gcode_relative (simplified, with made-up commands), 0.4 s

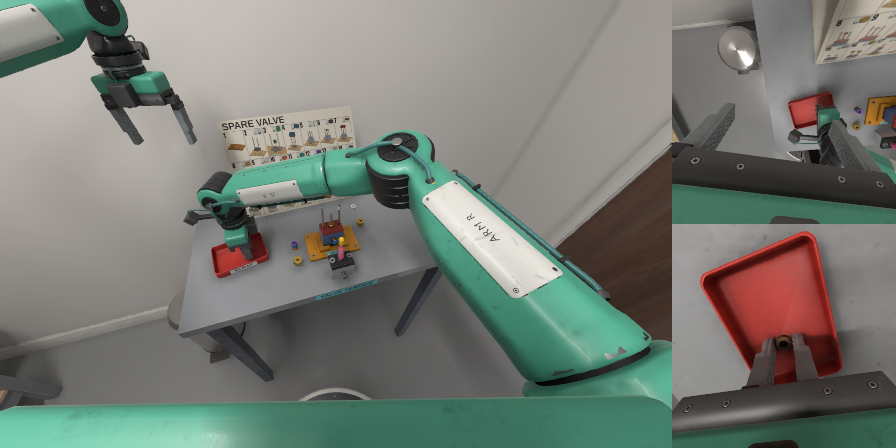R 523 243 19, 0 0 -100, 96 29 0, 21. L 625 378 302, 0 0 -100, 0 -100 0, 110. Camera 136 2 529, 69 -1 -72, -1 -100 0

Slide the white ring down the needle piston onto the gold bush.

T1 G91 G1 X0.1 Y-0.5 Z5.2 A0.0 B0.0 C0.0 S32.0
